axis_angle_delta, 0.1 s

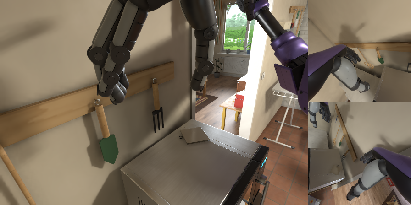R 509 -241 505, 0 0 -100, 100 0 0, 168, tips 26 -19 216, 37 182 218, 7 183 219, -22 184 213, -49 181 180. L 795 226 403, 10 -14 -99, -99 -10 -9, 124, tips 26 -8 218, 37 -156 219, 7 -159 219, -22 -160 213, -49 -172 185. Camera 792 539 501, 5 -91 -42, -100 -2 -9

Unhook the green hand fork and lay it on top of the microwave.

right position: 0.0 0.0 0.0; rotation: 0.01 -1.00 -0.08 0.1
left position: 0.0 -2.8 -1.5; rotation: -0.84 -0.36 0.40 7.5; gripper: 10.2; thumb: 0.0 -1.2 0.0; index: 0.0 1.2 0.0; middle: 0.0 1.2 0.0; ring: 0.0 1.2 0.0; little: 0.1 0.9 0.4
